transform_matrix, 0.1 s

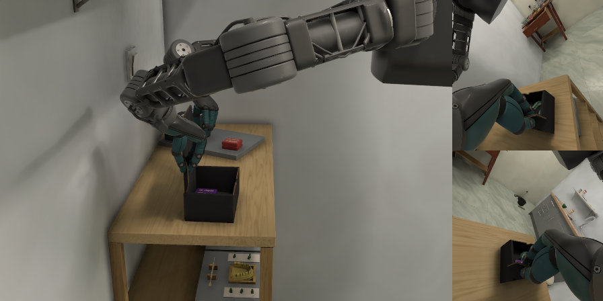R 509 -3 1018, 10 17 -98, -90 44 -2, 0, tips 15 39 124, 20 51 124, 3 54 126, -12 61 121. L 471 217 1017, 14 -15 -98, 68 73 -1, 0, tips 15 -37 124, 22 -48 124, 5 -54 125, -12 -60 121. Base. Camera 86 1262 1473, 25 -90 -35, -96 -27 -1
right matrix: -0.427 -0.898 0.104 0.509 -0.882 0.439 0.173 -0.003 -0.201 -0.017 -0.979 1.018; gripper: 0.000; thumb: 0.015 0.039 0.124; index: 0.020 0.051 0.124; middle: 0.003 0.054 0.126; ring: -0.012 0.061 0.121
left matrix: -0.716 0.684 0.139 0.471 0.668 0.729 -0.146 0.217 -0.201 -0.012 -0.980 1.017; gripper: 0.000; thumb: 0.015 -0.037 0.124; index: 0.022 -0.048 0.124; middle: 0.005 -0.054 0.125; ring: -0.012 -0.060 0.121
base: 0.000 0.000 0.000

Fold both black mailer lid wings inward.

right matrix: -0.632 -0.762 0.142 0.498 -0.747 0.648 0.151 0.003 -0.207 -0.011 -0.978 1.018; thumb: 0.017 0.058 0.116; index: 0.020 0.043 0.121; middle: 0.004 0.045 0.122
left matrix: -0.845 0.508 0.168 0.462 0.496 0.861 -0.112 0.213 -0.202 -0.011 -0.979 1.018; thumb: 0.017 -0.056 0.116; index: 0.020 -0.038 0.119; middle: 0.005 -0.046 0.121; ring: -0.012 -0.059 0.121
